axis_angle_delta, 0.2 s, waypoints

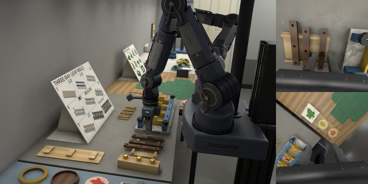R 241 -562 312, 0 0 -100, -71 -71 0, 57. L 316 110 57, 0 0 -100, -4 -100 0, 29. Base. Camera 187 1147 570, 16 -94 -31, -98 -18 3

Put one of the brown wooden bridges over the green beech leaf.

right position: 0.1 0.0 0.0
left position: 0.1 -0.1 -2.3
base: 0.0 0.0 0.0
